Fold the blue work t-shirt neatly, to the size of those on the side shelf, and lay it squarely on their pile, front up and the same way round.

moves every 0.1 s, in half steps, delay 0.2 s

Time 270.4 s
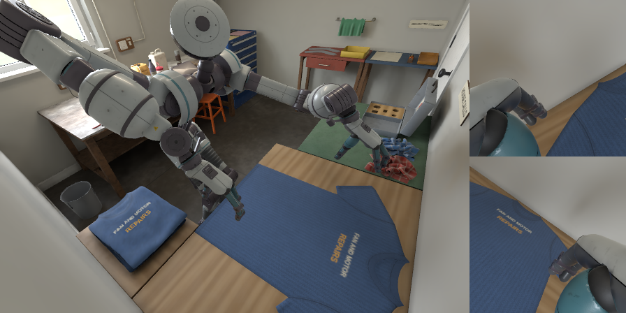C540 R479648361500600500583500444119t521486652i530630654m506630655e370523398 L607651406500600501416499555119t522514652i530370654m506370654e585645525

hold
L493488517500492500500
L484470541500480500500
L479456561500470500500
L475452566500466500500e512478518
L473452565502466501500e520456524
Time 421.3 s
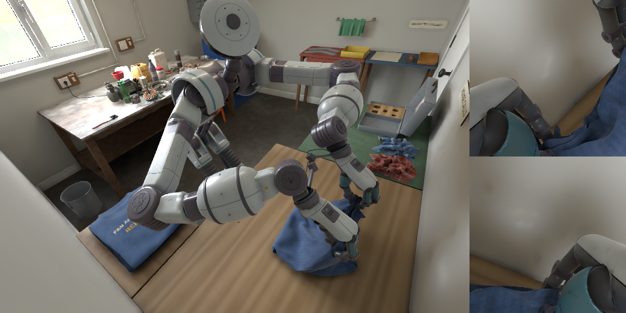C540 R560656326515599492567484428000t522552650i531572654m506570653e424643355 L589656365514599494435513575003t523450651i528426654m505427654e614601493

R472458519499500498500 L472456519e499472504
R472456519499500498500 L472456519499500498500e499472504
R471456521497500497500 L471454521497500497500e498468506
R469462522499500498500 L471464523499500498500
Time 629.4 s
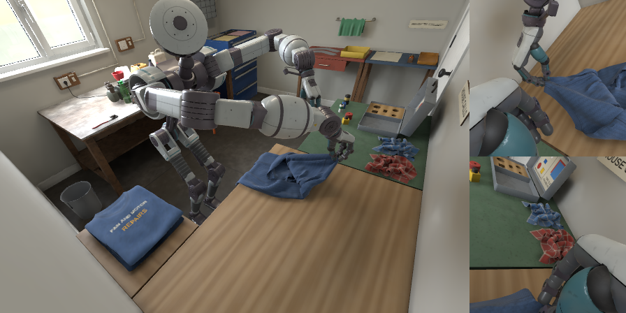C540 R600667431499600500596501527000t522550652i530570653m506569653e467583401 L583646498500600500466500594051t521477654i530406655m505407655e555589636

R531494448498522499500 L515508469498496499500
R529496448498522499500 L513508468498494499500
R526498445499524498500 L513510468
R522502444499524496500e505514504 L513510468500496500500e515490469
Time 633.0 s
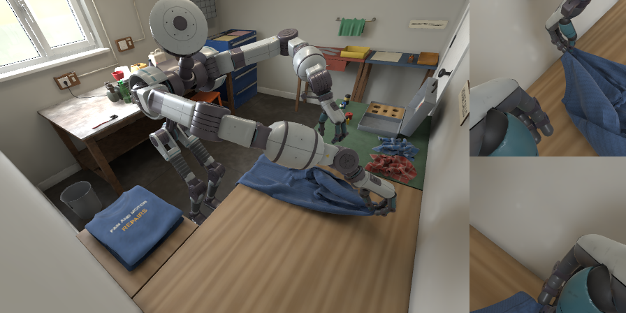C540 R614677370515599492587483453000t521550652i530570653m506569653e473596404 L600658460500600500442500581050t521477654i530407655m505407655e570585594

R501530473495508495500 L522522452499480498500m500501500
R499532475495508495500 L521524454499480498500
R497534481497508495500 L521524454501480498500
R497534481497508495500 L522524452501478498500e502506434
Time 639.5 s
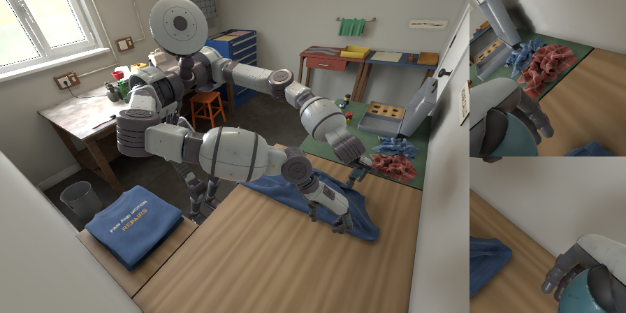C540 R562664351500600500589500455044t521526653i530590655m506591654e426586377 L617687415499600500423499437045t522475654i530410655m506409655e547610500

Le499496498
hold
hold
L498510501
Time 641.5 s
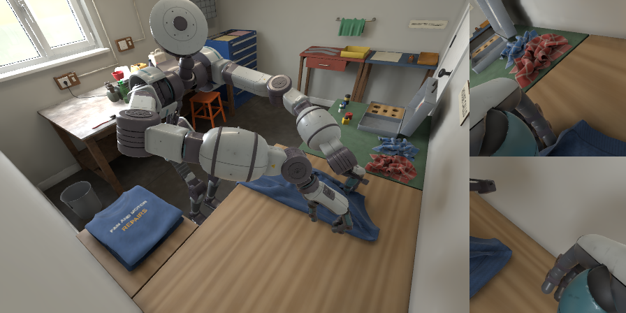C540 R562664351500600500589500455044t521526653i530590655m506591654e426586377 L614697413501600500423501437016t522461653i530426655m506423655e545615498

Lt500492498i500508498m500503499
Lt501488496i500510497m500504498
Lt501489496i500508497
Lt501491497m500503499
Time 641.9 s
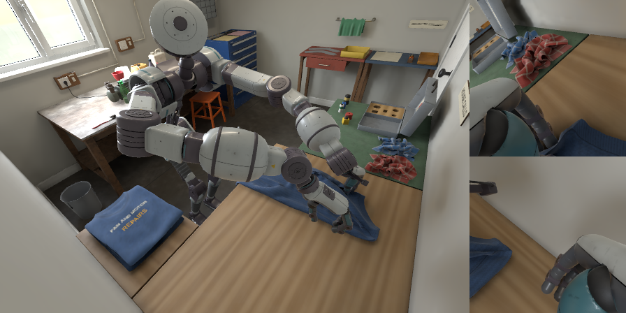C540 R562664351500600500589500455044t521526653i530590655m506591654e426586377 L613697413501600501423501437007t522456652i530431654m506427654e544616497

Li499506498
Lt501493498
Li499507498
Lt502493498
Lm500501500
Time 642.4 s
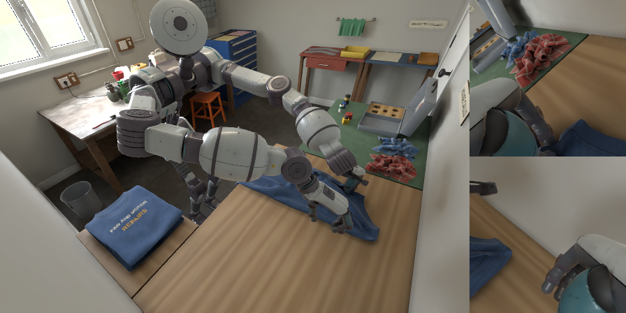C540 R562664351500600500589500455044t521526653i530590655m506591654e426586377 L613697413501600501423501437000t520451651i529433654m506432652e544616497

hold
Li500508497
Lt503493498
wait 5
L500498500
L502494501500504500500
L506488500500508500500
L510480501499514502500m500501500
L515472500498518501500
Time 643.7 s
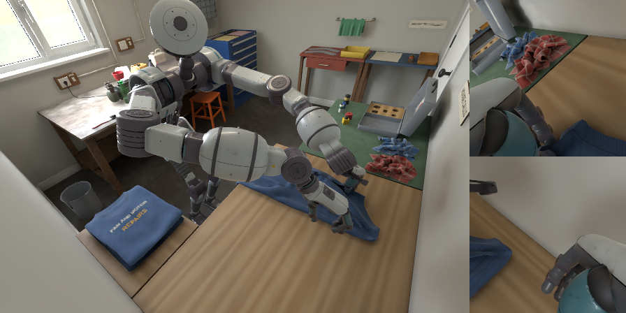C540 R562664351500600500589500455044t521526653i530590655m506591654e426586377 L613697413501600501422501438000t520450651i530434654m506432653e545615498

L521466500498522501500t503492498
L523464498498526499500e523466529
L527468499500530500500e522468527
L528470497501530498500
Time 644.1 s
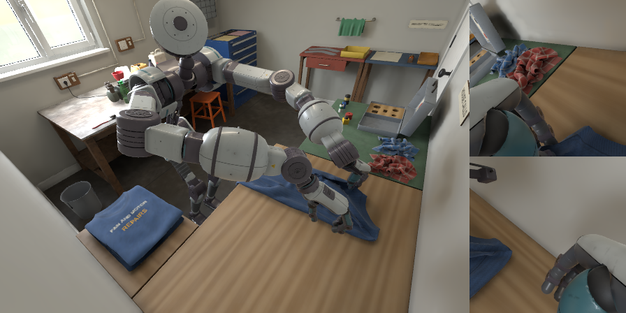C540 R562664351500600500589500455044t521526653i530590655m506591654e426586377 L617691413500600500414500449000t520450651i530434654m506433653e549611502

L530480498501528498500i499509497
L530482496499528496500
L530486496500528494500m500501500
L532490498500530494500t503491497
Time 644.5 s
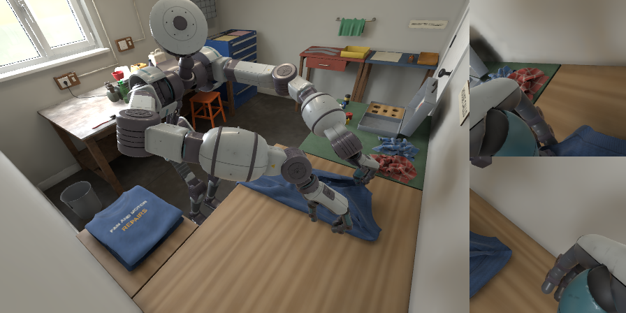C540 R562664351500600500589500455044t521526653i530590655m506591654e426586377 L623685412501600501405502468000t520450651i530434654m506433653e553606507

L530496496500530494500
L532498497500528492500
L530502496500528492500i500509497e511494520
L530506496498528491500
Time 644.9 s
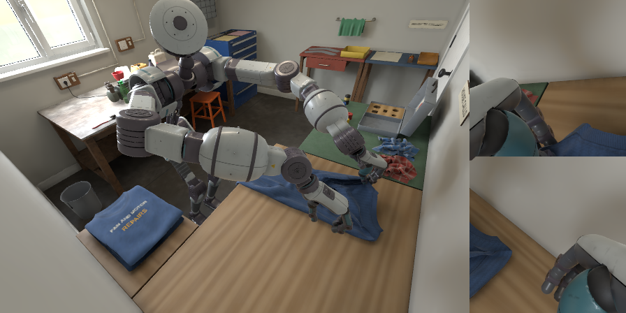C540 R562664351500600500589500455044t521526653i530590655m506591654e426586377 L629683411506600501401506489000t520450651i529434654m506434653e556604512

L531508494498528493500m500501500
L530512496498528493500
L529512494498528493500
L529516494496528493500
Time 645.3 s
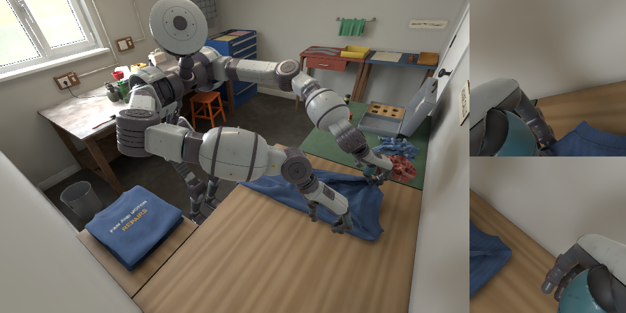C540 R562664351500600500589500455044t521526653i530590655m506591654e426586377 L636684410512599500401512509000t520450651i530434654m506434653e558604516

L529516494496528493500
L529518494495528495500t503490497
L527518493495530495500e508516517
L527520493495528495500e505518512
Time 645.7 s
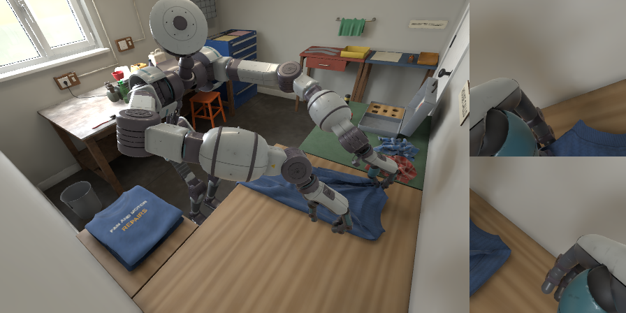C540 R562664351500600500589500455044t521526653i530590655m506591654e426586377 L642687408516599496406516529000t520450651i530434654m506434653e560607519

L524518494495524495500m501501499e504518509
L522516496497520495500
L518512497497516495500
L511508497497512497500
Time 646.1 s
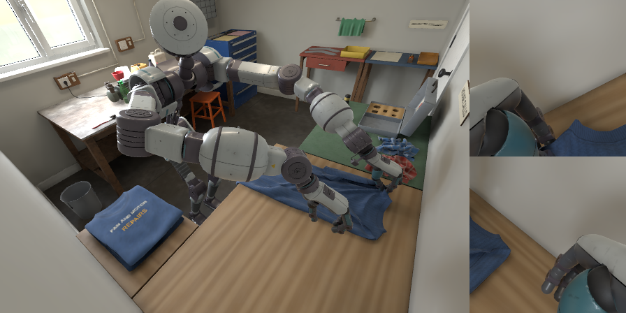C540 R562664351500600500589500455044t521526653i530590655m506591654e426586377 L647691406518598491413520546000t520450652i530434654m506434653e561611521

hold
L502500499
L501500498
hold
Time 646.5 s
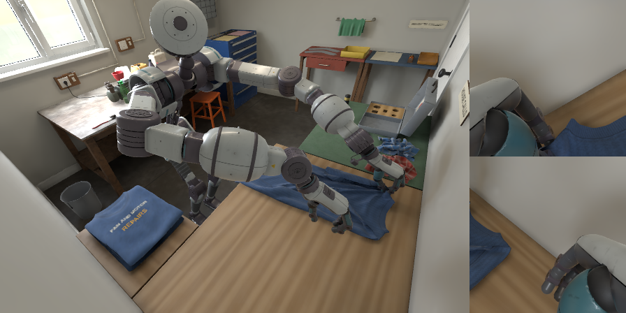C540 R562664351500600500589500455044t521526653i530590655m506591654e426586377 L649693406519598488417522551000t520450652i530434654m506434653e561614522

hold
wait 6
R496500505 L501512496
R492502512 L502524494
R488504521 L502530492502500501500
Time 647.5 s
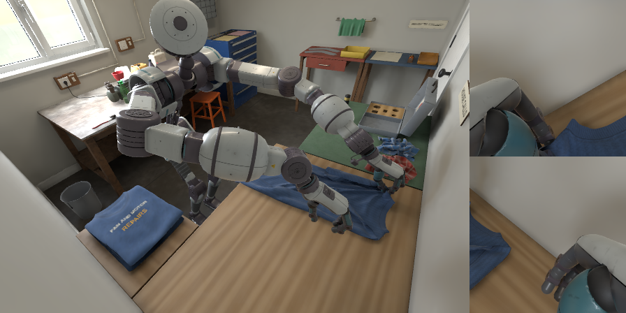C540 R562664351500600500589500455044t521526653i530590655m506591654e426586377 L649693406519597488417522551000t520450652i530434654m506434653e561614522

R486504527 L504522493501500502500
R481504536 L502512492t503495498i500504498m500499500
R478506542e478488496 L503506497t502500500i500499499m499497501
R475506545e480486497 L507500496502500501500t502508501i500492500m499492501
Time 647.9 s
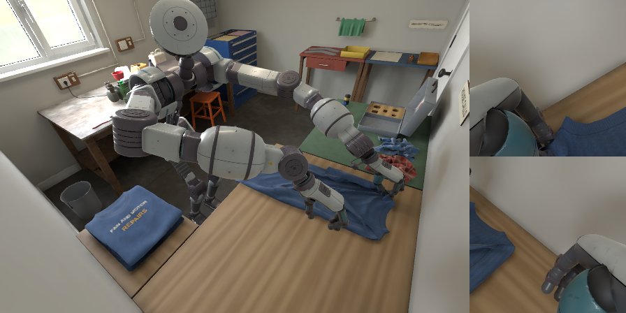C540 R560664355500600500589500455044t521526653i530590655m506591654e424585376 L650697404518598489417521551000t520450652i530434654m506434653e558619518

R475506545502502501500e480488497 L510494493503500503500t502506502i500495500m500496501
R475508545e478492496 L511488491t501509502i500492501m500494501
R475508543e480492497 L510480493503500503500i500496500m500497500
R475506545 L504476501501504502500t500506500i500494500m500494500
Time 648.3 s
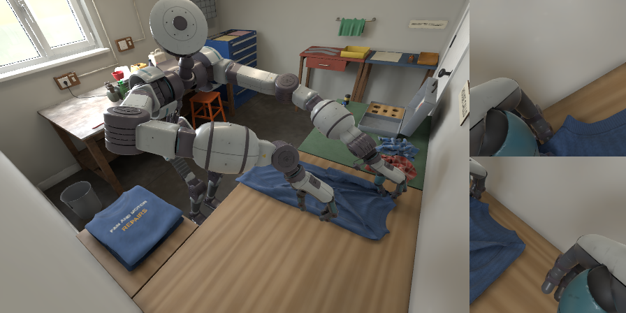C540 R555665364500600500589500454044t521526653i530590655m506591654e419582376 L651697404516598490416519552007t521456652i530428654m506428654e556621514

R475504545 L497474510501508502500t500500499i500499500m500499500
R475506545500502500500 L497472524503514503500t500502499i500497500m500497500
R477506545 L492462527503520505500t500501500
R475508545e488494499 L490454535503526505500t500505500i500495500m500495500
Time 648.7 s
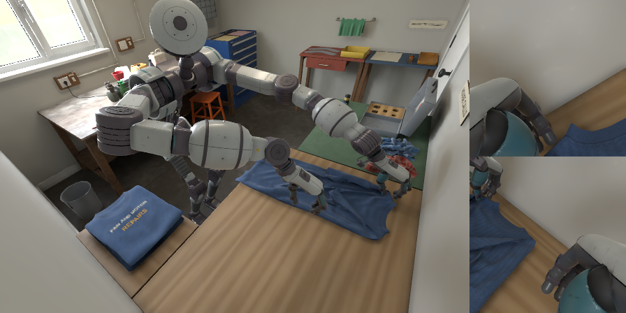C540 R550667373500600500589500454044t521526653i530590655m506591654e415581375 L651693404514599491418517554019t522462653i530423654m506423654e556619514

R475508545e490494499 L487446540504530507500t500502500i500498500m500497500
R475508545e490494499 L484446543504532507500t500505500i500495500m500495500
R475508545499502502500 L480452542504532507500t500507500i500493500m500493500
R475508545 L476460541504532507500
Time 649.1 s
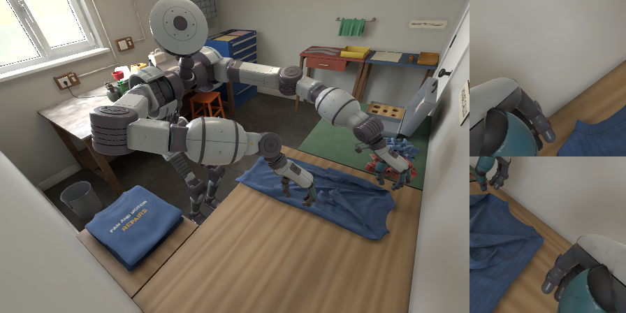C540 R545668382501600500588499453044t521526653i530590655m506591654e412581374 L649685410510599492428513568025t522465653i530419654m506419654e563613527

R475506543502502501500 L474464540505532505500e519486559
R475508543 L472470542503532505500t500502500e517486559
R475508543 L470474541503532505500
R475508545 L467480543503534505500
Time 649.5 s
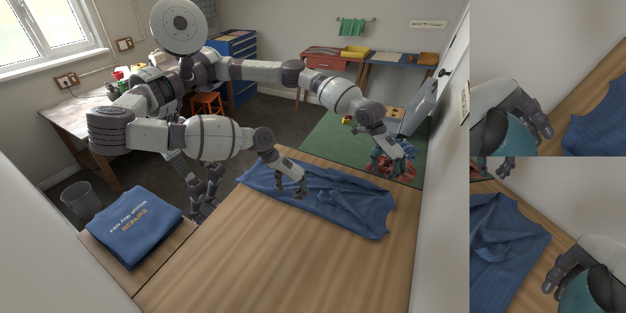C540 R540670391500600500588500452044t521526653i530590655m506591654e409581374 L645676419505600494444508583038t521471653i530412654m506412654e568610540

R473510544499502502500e496500499 L465488542503534503500
R475510543e501494502 L463492542503532503500
R475508543500502500500 L462492539503532503500
R473510544 L459498542503534503500
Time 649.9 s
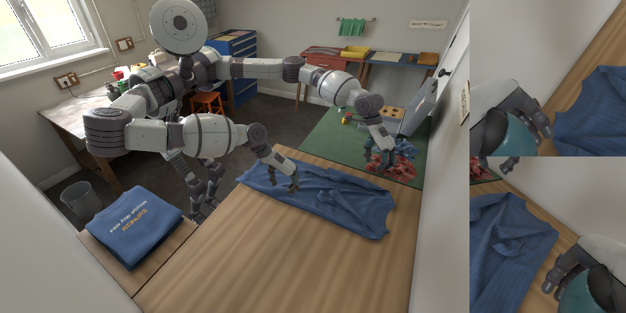C540 R535672401500600500587500451044t521526653i530590655m506591654e408581374 L638672427503600495465505594040t521472653i530412654m506412654e571609551

R474506542500502500500 L460496541501534502500e503506542
R474510542501502502500 L456504539501534502500e501506542
R475510543 L456506539501532502500
R473512544501502502500 L453514541504532501500
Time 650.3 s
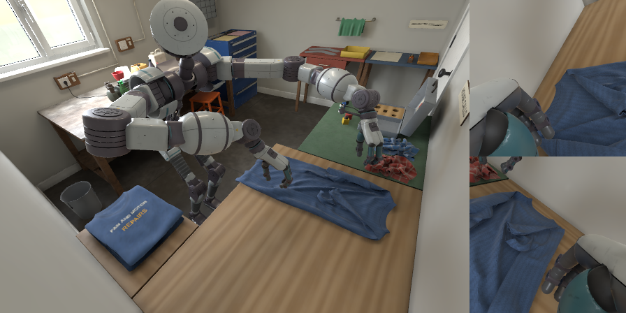C540 R530673410501600500587499450044t521526653i530590655m506591654e407581374 L630671436501600497488504599040t521472653i530412654m506412654e572611561

R475508543 L456512539504534501500
R475508543500502500500e512500503 L454512539503534503500
R474512542 L453514541503532503500
R477510537500502500500 L459512536503528503500
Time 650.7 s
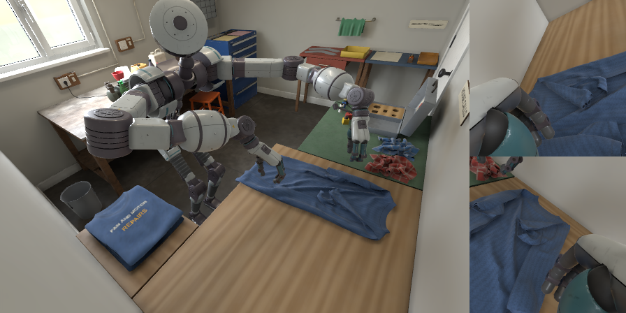C540 R525675419500600500586500449044t521526653i530590655m506591654e408582373 L621672444502600498511502599040t521472653i530412654m506412654e573613569

R481508532 L465510530504524501500e499502518
R487504523 L474510520503518503500e499500510
R491504516 L481508515501512502500
R495502509 L489506509501508502500
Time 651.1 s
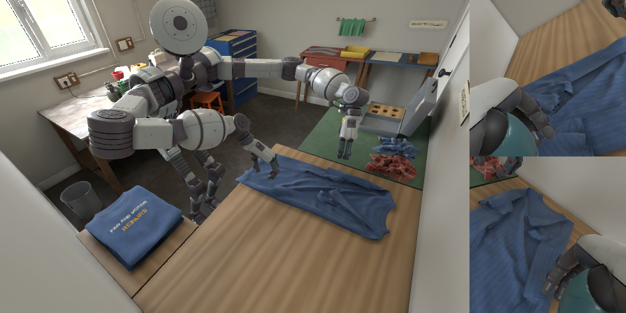C540 R520677427501600500585499448044t521526653i530590655m506591654e410583374 L613674451501600499531501595040t521472653i530412654m506412654e573616575

R499500504
hold
hold
R505504497 L497504495
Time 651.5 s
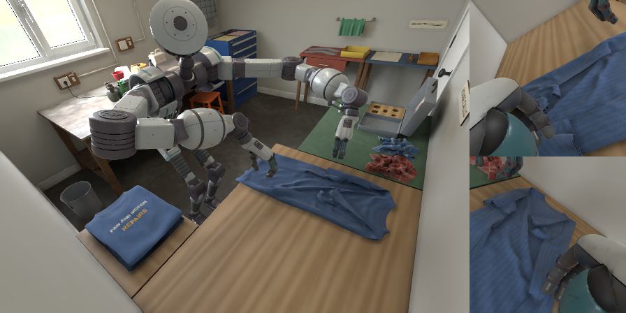C540 R519677429500600500585500448044t521526653i530590655m506591654e410584374 L610675454500600500537500593040t521472653i530412654m506412654e573616576

R512508495i500499500m500499500 L494508490498502499500i500499500m500499500
R519512491 L492514483498506501500
R524516488t501501500m500499500e518502503 L489518478497508503500t500501500
R532522484499502498500e526508505 L487522471495510503500
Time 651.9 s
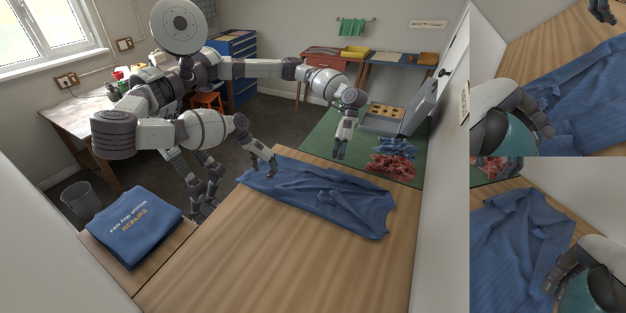C540 R520678429500600500585500448044t521526653i530590655m506591654e411584374 L609676453500600499538501593040t521472653i530412654m506412654e573617575

R534526483e527512506 L486526469493510502500t500501500i500499500m500499500
R533530484499500498500m500499500 L485534473495510503500
R532526484t500501500i500499500 L487530473495510503500t500501500
R526530489t500503500i499498500 L488528476493510502500e495516474
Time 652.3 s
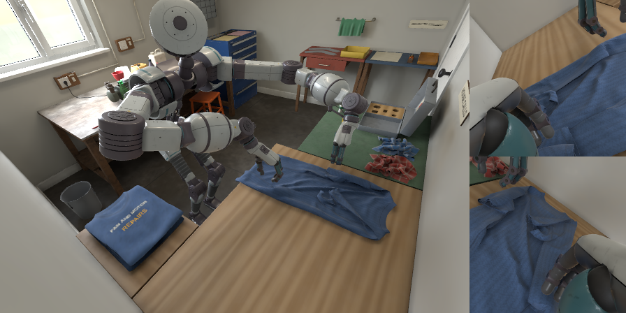C540 R526683426501600500585499447043t521527653i530589655m506590654e416586374 L607680447498600496544504590041t521473653i530411654m506411654e572621570

R521534491499500498500t500501500i500499500 L490536483496508501500
R514538494 L495538488498506501500
R507542496 L494542492
R503538497 L499536498
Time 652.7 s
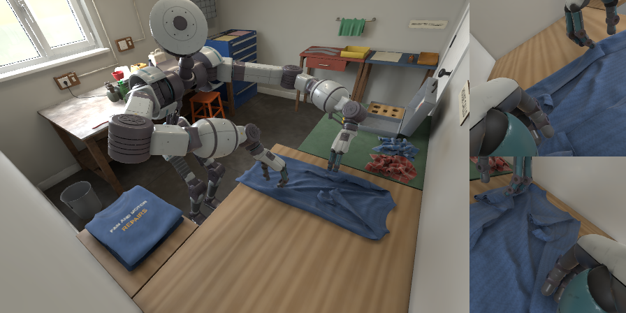C540 R531689423502600499585498447040t522528653i530588655m506589654e421589375 L604687442496600493550508586043t521474653i530410654m506410654e571625565

R500532500e506520500 L500530500
R498524499e508512502 L499524502
R498518501t500501500i500498500m500498500 L499518502t500499500i500501500m500501500
Ri500499500m500499500 Lm500500501
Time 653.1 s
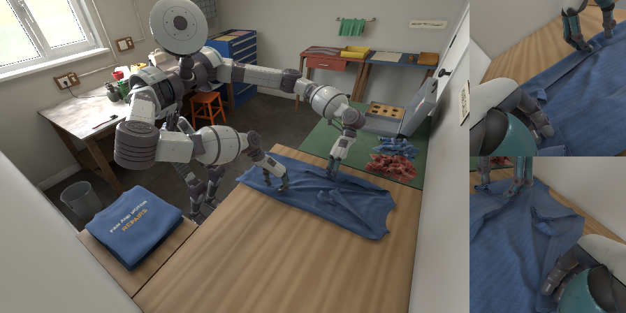C540 R532697422502600499585498447040t522528653i530588655m506589654e422594375 L604694441495600493551509586043t521474653i530410654m506410654e570629563

R499506502t500506499i500496499m500499499 L500504500t501494500i500503500m500501500
Rt501510498i499494498m500497499 Lt501490499i500506499m500503499
Rt501511498i499493499 L500500500498500499500t501489498i500507499m500504499
R500500500499500498500m500497500 Lt500491498i500507499m500505499
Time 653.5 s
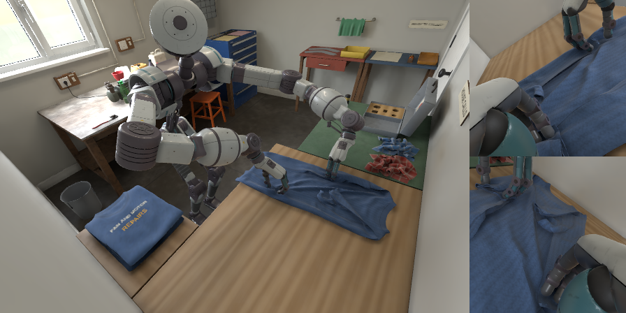C540 R532699422502600498585497447037t521529653i530587654m506587654e423596375 L604697442495600493551509586040t521472653i530412654m506411655e570631563

R500500500t500505499i500496500m500497500 Lt500494499
Rt500504499i500496499m500497500 L500500500i500503500m500503500
Rt500504500m500497500 Lt500497500i500503500m500503500
R500502500499500498500i500497500m500497500 L502502501498500501500t500497500i500503500m500503500
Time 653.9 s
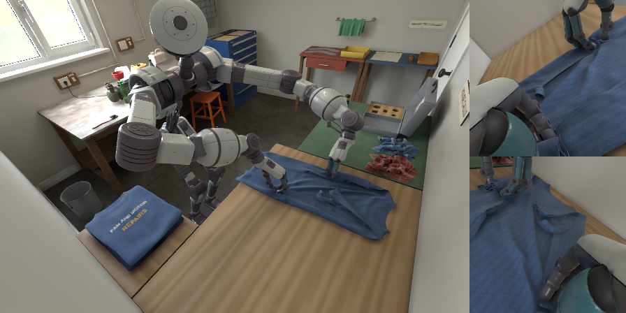C540 R532699422503600498585496448022t522540651i529580653m506584653e423596375 L604697442495600492551510586022t522460651i530420653m506416653e570631563

Rt500503500 Lt500496499i500504499m500504499
Rt500504500i500497500m500497500 L502500501498500501500t500496499m500503500
Rt500504499i500496499m500497499 L500498500i500503499m500503500
Rt500504499m500497499 Lt500497500
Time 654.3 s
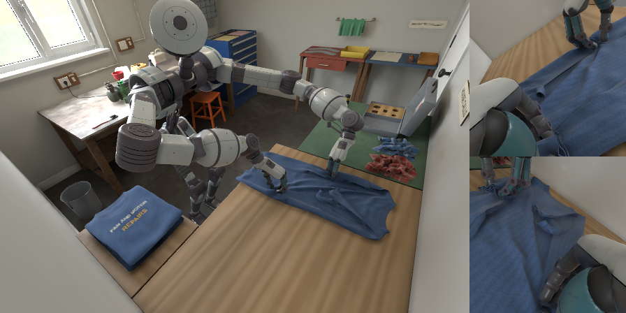C540 R532699422504600497585495448015t522543651i529576653m506581654e423597375 L604697442495599491551511585015t522457651i530423653m506419653e570631564

Ri500497500m500497500 Lm500502500
Li500502500
Rt500502500i500498500m500498500 Lt500497499m500502500
Rt500503500i500497500m500498500 Li500503500m500502500
Ri500497499m500497499 Lm500502500
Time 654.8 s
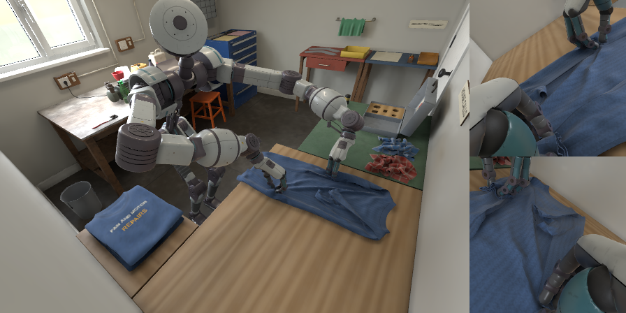C540 R532699422504600497585495448007t523547651i529572653m506577654e423597375 L604697442494599490551511585009t522454651i530426653m506423653e570632564

Rt500504499i500497499 Lt500497500
Ri500497499m500497499 Li499502500m500502500
Rm500498500 Li499503500
Lt500496499m500502499
Rm500498500 Lt500495499i500504499m500502500
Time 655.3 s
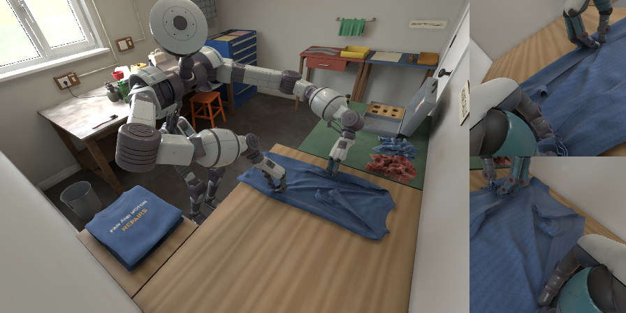C540 R532699422504600497585495448003t523549651i529570653m506574653e423597375 L604697442494599490551511585005t522452651i529428653m506425653e570632564

Ri500498500 Lm500502500
Rt500503499 Li500504499m500502500
Ri500497499 Lt500495499m500503500
Rt500504499m500498499 Li500505499
Lt500494498m500503499
R500498500 L500496500i500506499
R500494500 L500492500t500493498m500503499
R500490500 L500486500
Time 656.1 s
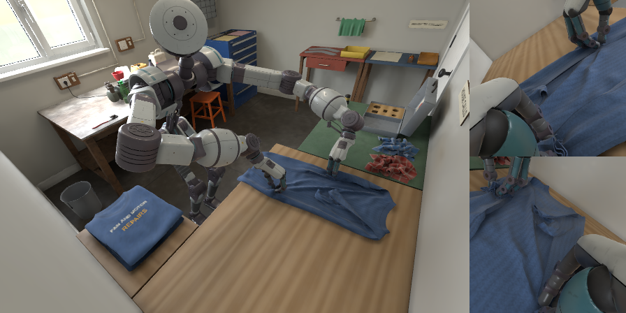C540 R532699422504600497585495448001t522550651i529569653m506573653e423597375 L604697442494599490551511585002t522452652i529429654m506428654e570632564

R498488499m500498500 L500482500
R500486500 L500478500i500506498m500503499
R500486500 L500476500t500492498
R500488500i500497499 L500480500e503484503
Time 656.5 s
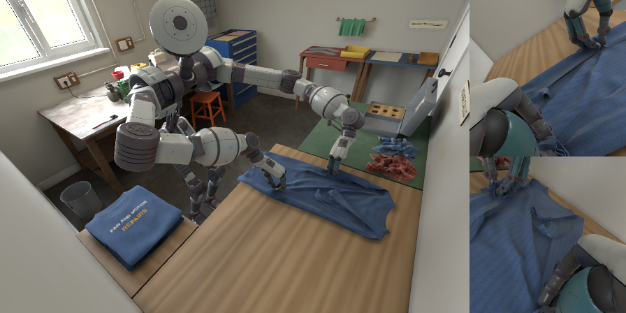C540 R532697422504600497585495448001t522550651i529569653m506573653e422596375 L604694442494599490551511585002t522452652i529430654m506429654e570631564

R500490500 L500484500
Li500507498
hold
Lt500492497m501503499
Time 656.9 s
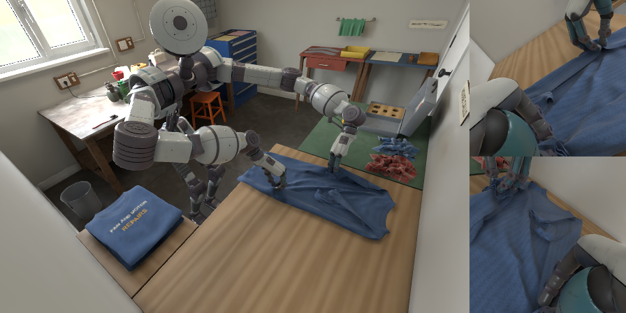C540 R532695422504600497585495448001t522550651i529569653m506572654e421595374 L604690442494599490551511585001t522451652i530430654m505430654e571628565

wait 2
L499496496502498501500
R501500502 L496492491502496499500
R503500505t500504499e506496502 L494488484505494497500
R505500505e513494506 L494484477507492496500
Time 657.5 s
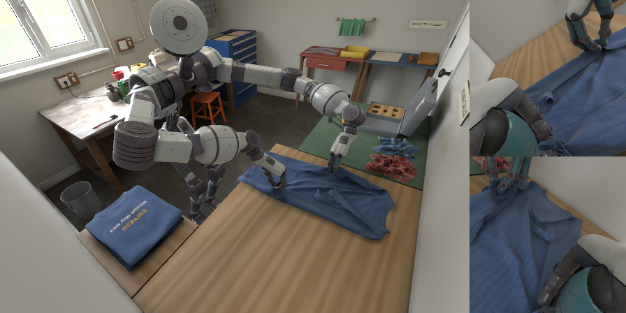C540 R532695422504600497585495448001t522550651i529569653m506572654e421595374 L604690441494599490550511586001t522452652i530430654m506430654e571628564

R508500508 L492480469510488494500
R507500510m500498499 L488478461512484493500
R507502510 L487482457510482494500
R508502508 L488484455507482496500
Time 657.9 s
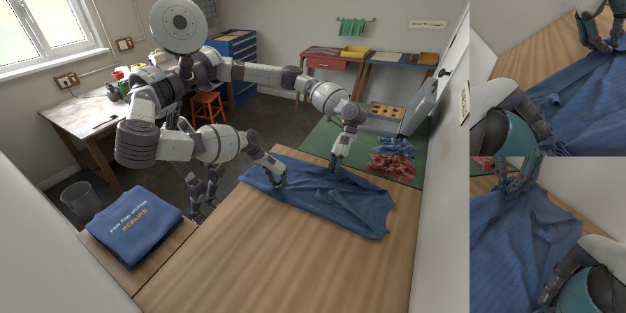C540 R533695423504600497585495448000t522550651i529569653m506572654e423594375 L603686437497600495545506589001t522452652i530430654m506431654e571623561

R508506508 L490492454502480499500
R510506509 L491496452500480500500e499486475
R508506508 L492502456498480499500
R506506508e512498503 L492502462498482499500
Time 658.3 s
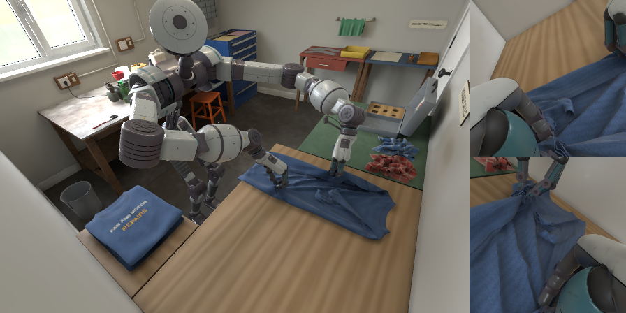C540 R535695425504600497585495447000t522550651i529569653m506571653e426595376 L600683428500600501533499594001t522452652i530430654m506431654e571619555

R505502504 L495500472498486499500
R503502503 L495502480498492499500
R501502502 L497500487498496499500
hold
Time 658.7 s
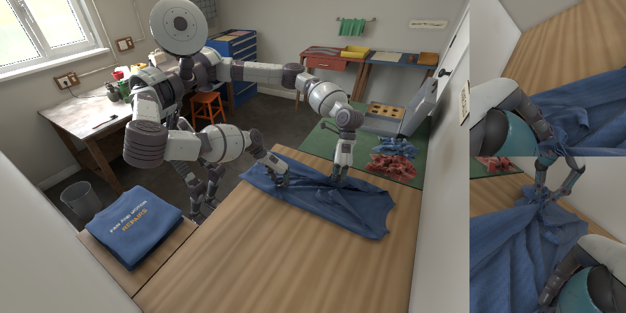C540 R536696427504600497585495448000t522550651i529569653m506571653e428595376 L599684420500600500521500598001t522452652i530430654m506430654e570618550

hold
hold
hold
hold
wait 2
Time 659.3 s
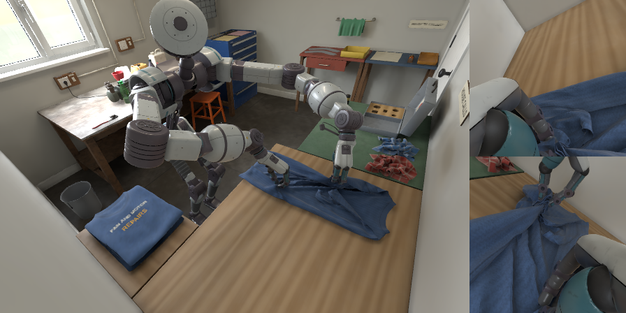C540 R537697427504600497585495448000t522550651i529569653m506571653e429595377 L598684419500600500519500598001t521452652i530430654m506430654e570618550

hold
L502502507500502500500
R498502499 L504502514500504500500
L506504524500508500500
R499502498 L508504531500512500500
R497502497 L511508541500516500500e502506521
R497502497 L514510547500518500500e504504524
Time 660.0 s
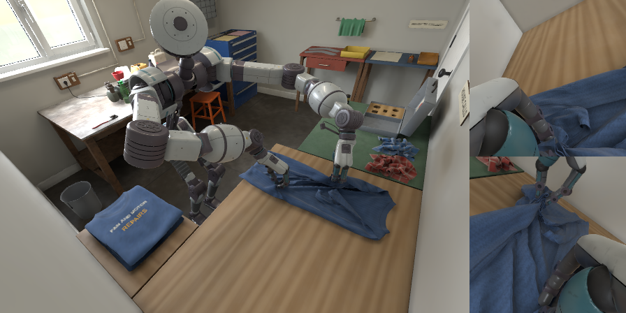C540 R536697427504600497585495448000t522550651i529569653m506571653e428595376 L599684421500600500522500598001t521452652i530430654m506430654e570619552

R497502497 L513510549500520500500
R497504497 L513514551502520501500
R497502497 L515512552502518501500
R497502497 L513516551502518501500
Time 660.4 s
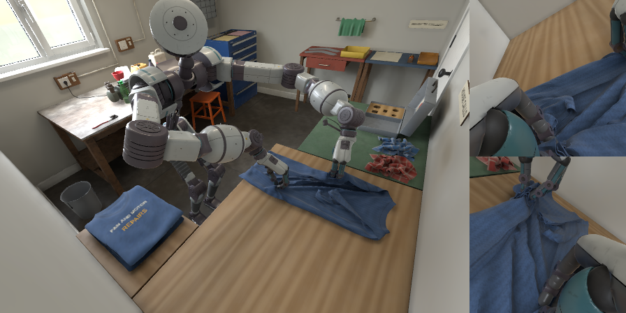C540 R536697426504600497585495448000t522550651i529569653m506571653e428595376 L601686430500600499534501594001t522452652i530430654m506431654e571620557

R497504497 L513518551500518500500
R497504497 L513520549499516502500
R497504497 L514524547501514502500e500508516
R497502497 L515524544502514501500
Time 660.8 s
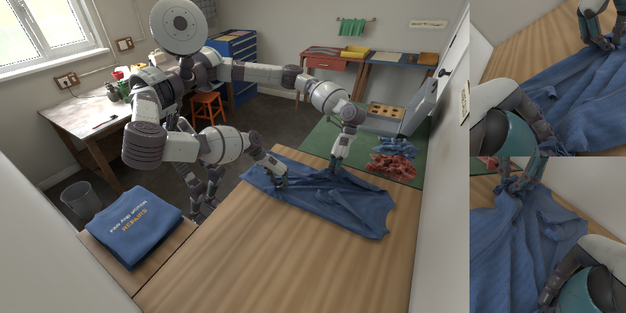C540 R535698426504600497585495448000t522550651i529569653m506571653e427596376 L604689441501600499546500589001t522452652i530430654m506431653e571623563

R497502497 L514522537502512499500
L512522532502508501500
R498502499 L510516524
R498502499 L508510517500504500500
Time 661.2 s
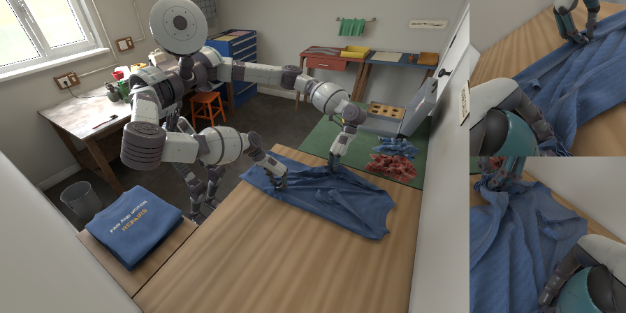C540 R534699425504600497585495448000t522550651i529569653m506571653e426596376 L607694450500600500555500584001t522452652i530430654m506431653e571626566

L504506507
L501502502
hold
hold
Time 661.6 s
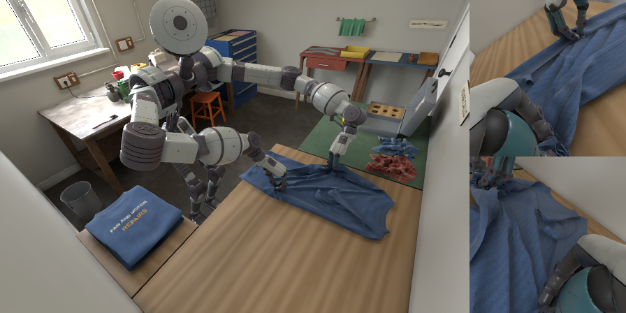C540 R534699425504600497585495448000t522550651i529569653m506571653e426596376 L609696454500600500557500582001t522452652i530430654m506431653e571627568

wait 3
Rt500503499m500499500 L499498498
R500502500t500499500i500500501m500501500 L497496495
Rt499490502i500507501m500506501 L494494490
Ri500506501m500504501 L491492487
